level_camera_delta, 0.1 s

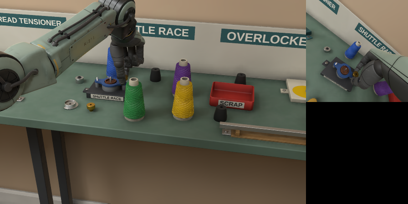R -77 483 988, 0 100 0, 18 0 98, 9, tips 19 35 149, 21 74 151, 8 53 90, -14 48 80. Camera 546, 0 50 87, 100 -1 0

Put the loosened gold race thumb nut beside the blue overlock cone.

R500500500500500500491t501514496i501488495m500500497r500500497
